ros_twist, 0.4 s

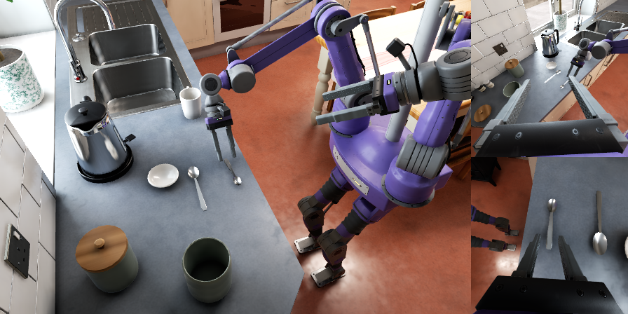R 493 -84 33, -2 58 -82, 100 3 0, 36. L 356 185 399, 69 -52 -50, -63 -77 -7, 80. Camera 722 641 839, -23 -64 -73, -94 34 -1

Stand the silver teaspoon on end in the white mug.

right_twist: {linear: {x: 0.000, y: 0.008, z: -0.043}, angular: {x: 0.00, y: 0.00, z: 0.00}}
right_gripper: {position: 0.036}
left_twist: {linear: {x: 0.000, y: 0.000, z: 0.000}, angular: {x: 0.00, y: 0.00, z: 0.00}}
left_gripper: {position: 0.080}
